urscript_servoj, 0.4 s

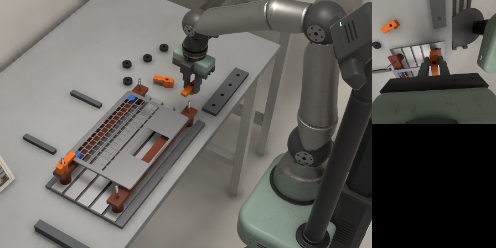R joints -8 1 -10 120 0 58 91, 412 -14 137, 0 0 -100, -100 5 0, 23. Torso joints 448. Base. Camera -190 1128 1349, 32 -60 -73, -85 -52 5
servoj([-0.1425, 0.0186, -0.1792, 2.0995, -0.0004, 1.0202, 1.5833])
rq_move(202)
set_torso([0.448])
set_base([0.000, 0.000, 0.0000])

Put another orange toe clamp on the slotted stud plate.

servoj([-0.1719, 0.0097, -0.1477, 2.1284, 0.0044, 1.0065, 1.5804])
rq_move(216)
